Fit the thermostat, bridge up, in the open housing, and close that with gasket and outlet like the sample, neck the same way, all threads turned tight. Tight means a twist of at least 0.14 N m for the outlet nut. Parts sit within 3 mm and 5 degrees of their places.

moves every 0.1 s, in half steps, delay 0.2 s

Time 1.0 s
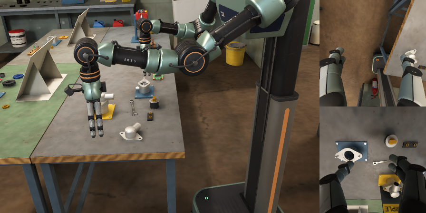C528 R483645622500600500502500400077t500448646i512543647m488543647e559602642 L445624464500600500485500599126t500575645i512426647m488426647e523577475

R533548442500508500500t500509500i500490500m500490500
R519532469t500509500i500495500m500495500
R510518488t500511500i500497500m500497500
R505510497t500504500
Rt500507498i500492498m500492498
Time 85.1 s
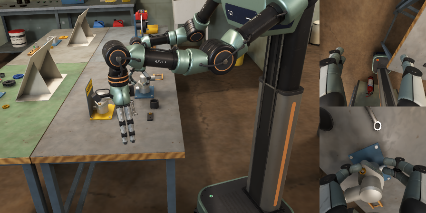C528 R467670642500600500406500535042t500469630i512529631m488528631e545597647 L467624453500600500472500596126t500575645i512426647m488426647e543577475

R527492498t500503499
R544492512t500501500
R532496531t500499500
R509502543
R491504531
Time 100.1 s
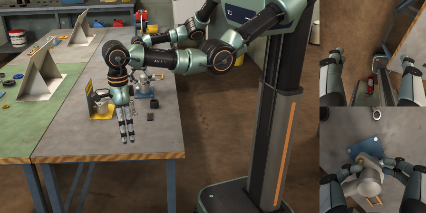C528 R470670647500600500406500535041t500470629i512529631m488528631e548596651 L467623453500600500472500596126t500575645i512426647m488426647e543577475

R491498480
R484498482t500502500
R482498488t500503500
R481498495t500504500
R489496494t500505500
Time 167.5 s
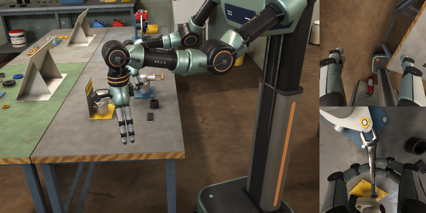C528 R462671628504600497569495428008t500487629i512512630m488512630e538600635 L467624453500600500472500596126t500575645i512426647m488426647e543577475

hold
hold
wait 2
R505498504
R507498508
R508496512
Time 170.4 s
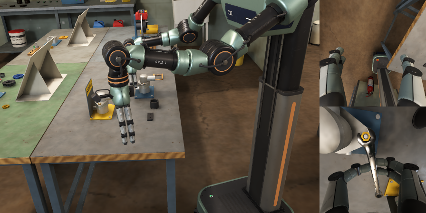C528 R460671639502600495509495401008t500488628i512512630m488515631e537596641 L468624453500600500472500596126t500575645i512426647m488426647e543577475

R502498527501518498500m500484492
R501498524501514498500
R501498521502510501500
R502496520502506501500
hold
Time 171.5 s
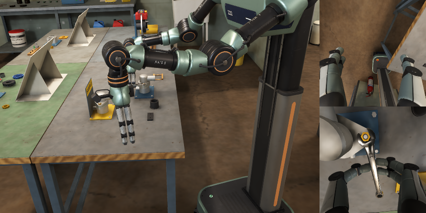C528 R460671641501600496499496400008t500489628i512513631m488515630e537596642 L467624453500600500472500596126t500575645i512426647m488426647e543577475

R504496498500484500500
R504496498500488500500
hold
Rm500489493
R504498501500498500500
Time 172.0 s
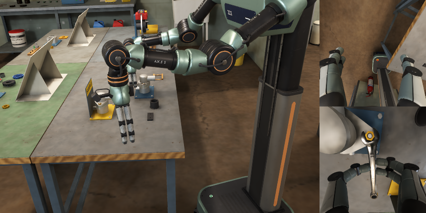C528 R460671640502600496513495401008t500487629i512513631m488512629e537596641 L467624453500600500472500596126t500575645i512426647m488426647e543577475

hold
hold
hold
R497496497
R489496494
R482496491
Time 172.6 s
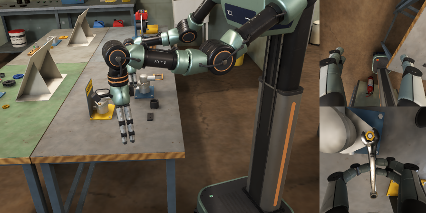C528 R460671640503600496514495401008t500487629i512513630m488512629e536596641 L467624453500600500472500596126t500575645i512426647m488426647e543577475

R480494489
R480482489
R483466492
R491440498500506500500
R499418507502516501500
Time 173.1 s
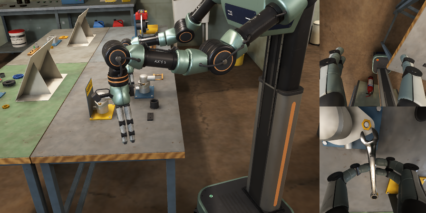C528 R454668638502600496514495401008t500487629i512512630m488512629e532594638 L467624453500600500472500596126t500575645i512426647m488426647e543577475

R511404537502538501500
R519406569503558503500
R527436604504568501500
R532476623503570500500
R531514627503570500500
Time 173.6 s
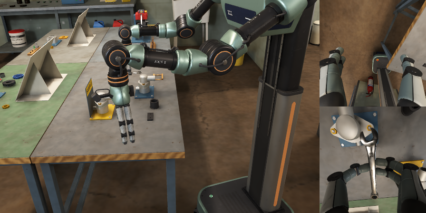C528 R456649647500600498484497401008t500486629i512512630m488512629e537588653 L467624453500600500472500596126t500575645i512426647m488426647e543577475

R528536612503562500500
R519538572501540498500
R512530536501518498500
R506516512502506501500
R505508504
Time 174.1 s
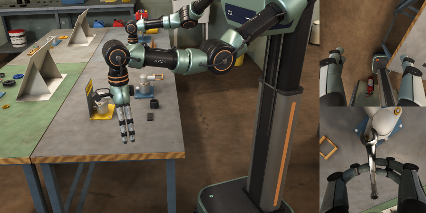C528 R462655674500600499439499421008t500486629i512512630m488511629e540582661 L467623454500600500472500596126t500575645i512426647m488426647e543577475

hold
hold
hold
hold
hold
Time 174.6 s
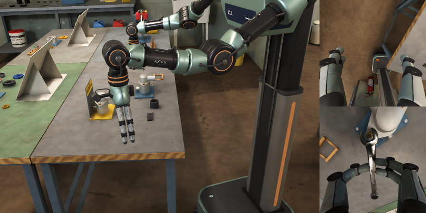C528 R462657675500600500438500421008t500486629i512512630m488511629e540583661 L467623453500600500472500596126t500575645i512426647m488426647e543577475

R495512503499502502500t500511494m500490495
R487530510496506502500
R483546512496506502500
R487550510496504502500
R495544503
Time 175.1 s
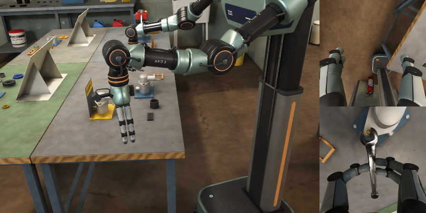C528 R460663677499600497436497423008t500487629i512512630m488512630e534583656 L467623453500600500472500596126t500575645i512426647m488426647e543577475

R501532498
R504516498
R506506499
R504500501
hold
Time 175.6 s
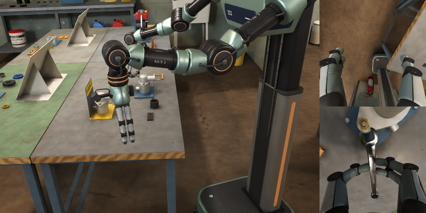C528 R459671678499600496435496424008t500487629i512512630m488512630e529583651 L467623453500600500472500596126t500575645i512426647m488426647e543577475

hold
hold
hold
hold
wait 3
R504494498
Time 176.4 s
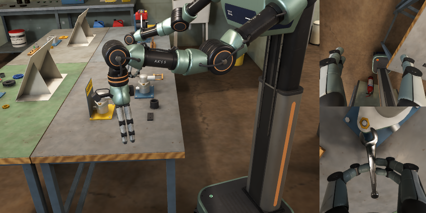C528 R459671678498600496435496424008t500487629i512512630m488512630e528583651 L467624453500600500472500596126t500575645i512426647m488426647e543577475

hold
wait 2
R507496495500502500500
R511496493497504500500
R516496493
R518496494
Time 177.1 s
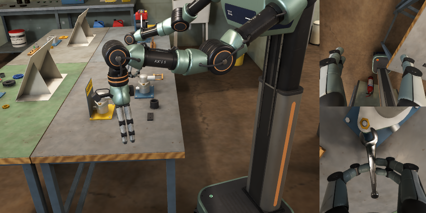C528 R459671677498600496435496424008t500487629i512512630m488512630e530584652 L467624453500600500472500596126t500575645i512426647m488426647e543577475

R518498491
R513496493
R511496493
R508496496
R505496497
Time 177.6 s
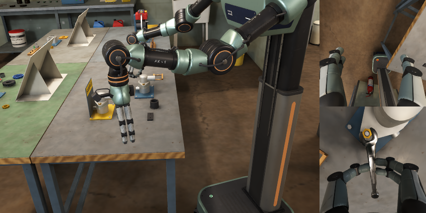C528 R462671676498600495434495425008t500487629i512512630m488512630e535585654 L467623453500600500472500596126t500575645i512426647m488426647e543577475

hold
hold
R510496503500514500500
R515494510500530500500
R523494516498548499500
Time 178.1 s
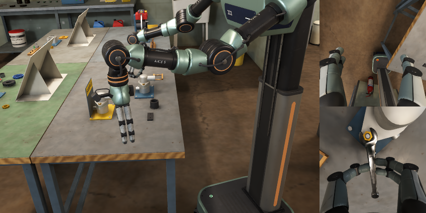C528 R463671676498600495432495427008t500486629i512512630m488512630e536586655 L467624453500600500472500596126t500575645i512426647m488426647e543577475

R529496518500562500500
R533496516500566500500
R536496513500564500500
R529496508500554500500
R527496504500546500500
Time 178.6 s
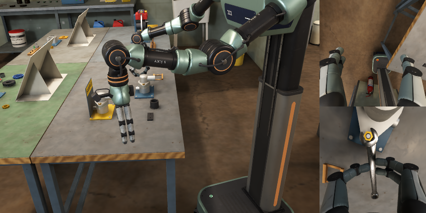C528 R469671680497600496405496468008t500487629i512512630m488512630e543585661 L467624453500600500472500596126t500575645i512426647m488426647e543577475

R524496502500542500500
R526496500500542500500
R527496498500540500500
R525496497499538502500
R521496496499530502500
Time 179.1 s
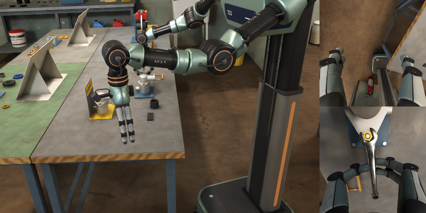C528 R474671682496600498400496506008t500487629i512512630m488512630e550583666 L467624453500600500472500596126t500575645i512426647m488426647e543577475

R518498497500522500500
R514498496500516500500
R511498496500514500500
R511496496
hold
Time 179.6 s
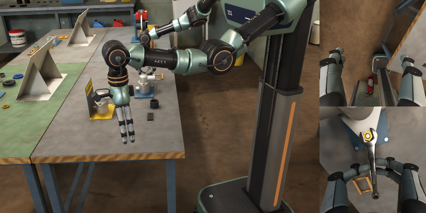C528 R477671681495600499403496525008t500487629i512512630m488512630e553582668 L467624453500600500472500596126t500575645i512426647m488426647e543577475

hold
hold
R501498498500494500500
R498498499500488500500
R496496499500486500500
R496496499500488500500
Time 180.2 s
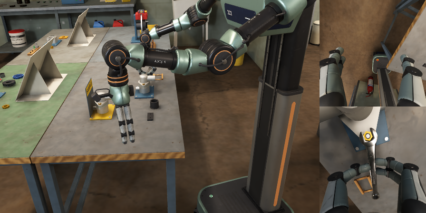C528 R477671681495600498403496524008t500487629i512512630m488512630e553582668 L467624453500600500472500596126t500575645i512426647m488426647e543577475

hold
hold
hold
hold
hold
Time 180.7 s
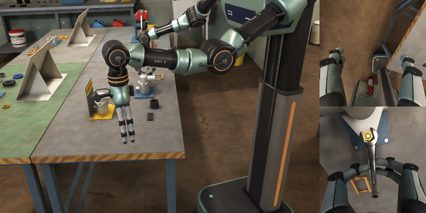C528 R476671681496600498402496518008t500487629i512512630m488512630e551583667 L467623453500600500472500596126t500575645i512426647m488426647e543577475

hold
R501496498
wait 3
R508496496502508501500
R514496496502516501500
R518496494500526500500
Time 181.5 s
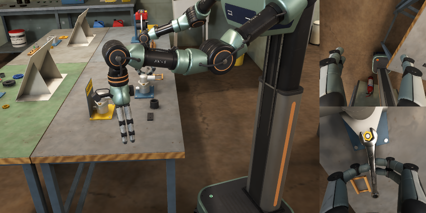C528 R476671681495600499402496521008t500487629i512512630m488512630e552583667 L467624453500600500472500596126t500575645i512426647m488426647e543577475

R518496494500530500500
R522498492500532500500m500488493
R522498492500532500500
R520496491500530500500
R518496491500524500500
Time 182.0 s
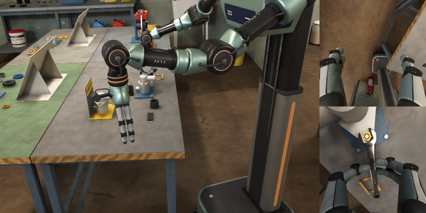C528 R479671681495600500410495543008t500487629i512512630m488513630e556581670 L467624454500600500472500596126t500575645i512426647m488426647e543577475

R513498493
R511498493500506500500
hold
hold
R504496498500494500500
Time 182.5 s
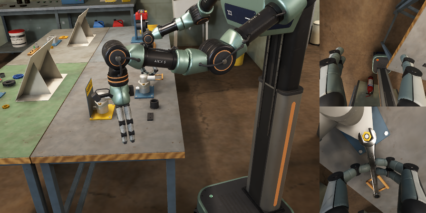C528 R481671680495600501415495553008t500487629i512512630m488513630e557580671 L467624454500600500472500596126t500575645i512426647m488426647e543577475

R500496500500488500500
R497498500500484500500
R494498501500484500500
R497498500500490500500
R498496499
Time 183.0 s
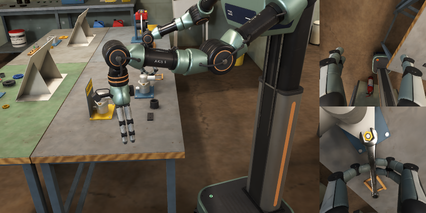C528 R480671680495600500410496544008t500487629i512512630m488512630e556581670 L468623453500600500472500596126t500575645i512426647m488426647e543577475

R501496498
hold
hold
R508496496500508500500
R512498494500518500500
R518498491500526500500
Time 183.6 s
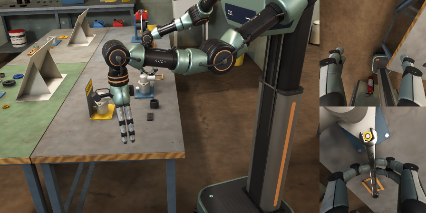C528 R480671680495600500410496544008t500487629i512512630m488512630e556581670 L467623453500600500472500596126t500575645i512426647m488426647e543577475

R519496489500530500500
R523496488501534498500
R523496485501536498500
R521498486500532500500
R518498487500524500500
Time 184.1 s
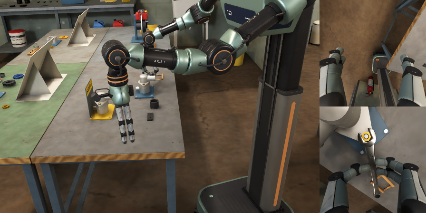C528 R483671679496600502425496566008t500487629i512512630m488513630e559579672 L467624454500600500472500596126t500575645i512426647m488426647e543577475

R516498490500514500500
hold
hold
R505498497500494500500
R503498500500484500500m500486492
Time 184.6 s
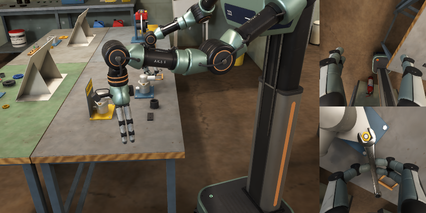C528 R484671678495600502433495574008t500488629i512512630m488514630e560579673 L467624454500600500472500596126t500575645i512426647m488426647e543577475

R497496503500480500500
R496496505500480500500
R497498503500486500500
hold
hold
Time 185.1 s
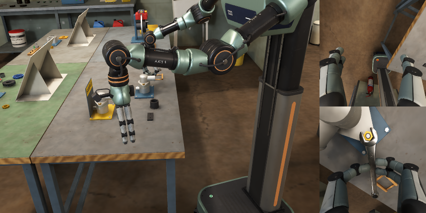C528 R483671679495600501423496563008t500487629i512512630m488512630e558580672 L468624453500600500472500596126t500575645i512426647m488426647e543577475

R502496501
hold
hold
hold
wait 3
R503496500
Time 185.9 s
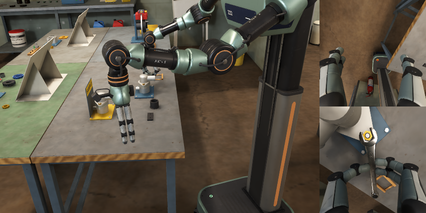C528 R483671679495600501422496563008t500487629i512512630m488512630e558580672 L467624453500600500472500596126t500575645i512426647m488426647e543577475

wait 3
R505496507
R507496513
R509496518
R511496519
R511484519
R510468516
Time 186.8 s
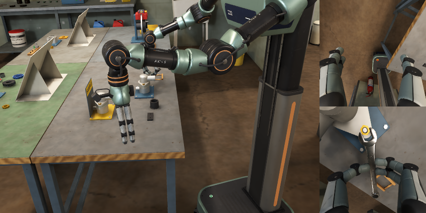C528 R484671683495600501422496563008t500486629i512512630m488512630e559578673 L467624453500600500472500596126t500575645i512426647m488426647e543577475

R505444507
R502426488500496500500
R488422447500484500500
R477428407500472497500
R468446380500466497500
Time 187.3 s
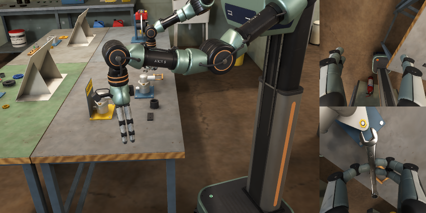C528 R484659683495600501421495561008t500486629i512512630m488512629e558563681 L467623454500600500472500596126t500575645i512426647m488426647e543577475

R466464370500466497500
R465482367498466499500
R462494365498464499500
R464506363500464497500
R464516363501464498500
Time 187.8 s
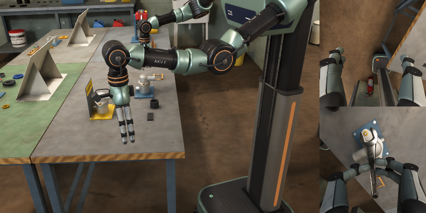C528 R475650652497600500407497536008t500486629i512512630m488512629e554583668 L467624453500600500472500596126t500575645i512426647m488426647e543577475

R465528367501466498500
R466542370501464498500
R470558381501464498500
R473574393501466498500
R479590417502470501500
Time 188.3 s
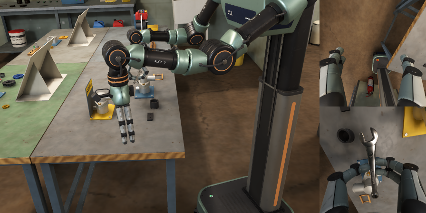C528 R465658619499600499400499504008t500486629i512512630m488512629e543603632 L467624453500600500472500596126t500575645i512426647m488426647e543577475

R485598439502474501500
R494578469502484501500
R500548490
R503524500
R503510503499500502500
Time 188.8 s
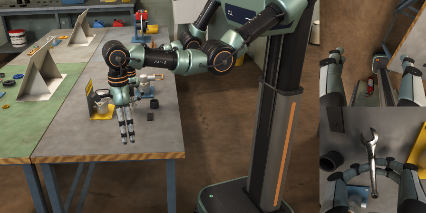C528 R460679602501600500402501483008t500486629i512512630m488512629e538604615 L467624453500600500472500596126t500575645i512426647m488426647e543577475

hold
Rt500511493m500489494
hold
hold
hold
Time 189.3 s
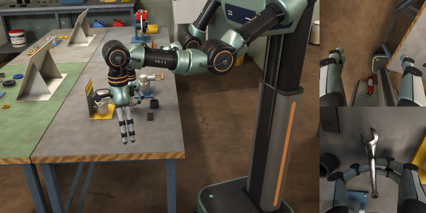C528 R461681602500600500402500483008t500486629i512512630m488512629e538604615 L467624453500600500472500596126t500575645i512426647m488426647e543577475

R504506501
R504516501
R503522500
R503524500
R502520501
R502512501
